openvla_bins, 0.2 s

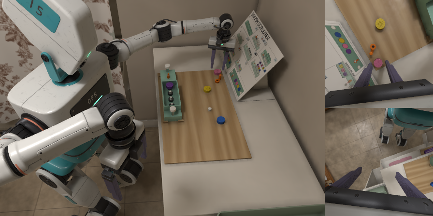R -88 183 710, 2 68 73, 42 -67 61, 128. L 299 -225 1385, 1 69 73, -96 -20 20, 49. Base. Camera 926, -2 -68 -73

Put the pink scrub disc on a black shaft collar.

128 128 128 128 128 128 255 130 129 131 128 129 129 98 128 128 128
